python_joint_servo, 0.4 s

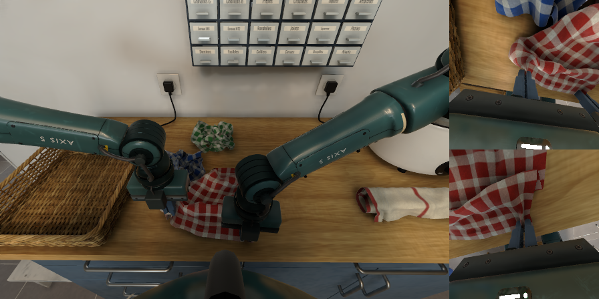R joints 105 19 -121 124 -92 61 -72, 309 -50 913, 1 0 -100, -11 -99 0, 5. L joints 104 39 -115 124 -89 71 -97, 353 131 948, 0 0 -100, 0 -100 0, 2. Torso joints 423. Base. Head 0 42. Camera 113 0 1358, 74 0 -67, 0 -100 0
right.servo_j([1.840, 0.323, -2.106, 2.164, -1.612, 1.059, -1.250])
right.gripper.move(0.005)
left.servo_j([1.820, 0.683, -2.000, 2.167, -1.560, 1.237, -1.699])
left.gripper.move(0.002)
torso.move(0.423)
base.move(0.000, 0.000, 0.000)
head.move(0.001, 0.733)

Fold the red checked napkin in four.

right.servo_j([1.836, 0.323, -2.110, 2.163, -1.618, 1.056, -1.246])
right.gripper.move(0.000)
left.servo_j([1.820, 0.683, -1.999, 2.166, -1.559, 1.237, -1.699])
left.gripper.move(0.000)
